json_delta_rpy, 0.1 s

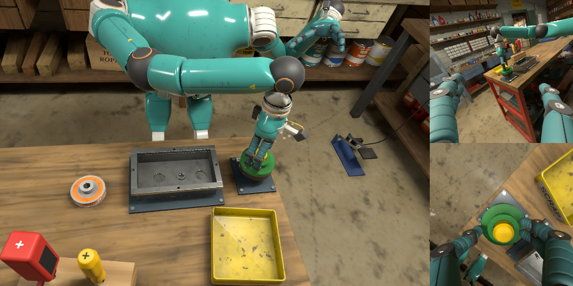R 538 137 95, 4 5 -100, 73 -68 0, 62, tips 0 -40 146, 12 39 147, -12 39 147. L 216 375 198, 81 -58 -7, -56 -74 -37, 126, tips 0 75 145, 12 -74 147, -12 -74 147. Base. Camera 958 -128 665, -62 20 -76, 17 98 13

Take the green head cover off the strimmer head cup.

{"right": {"position": {"x": 0.1, "y": 0.0, "z": -0.8}, "grip": 0.50}}
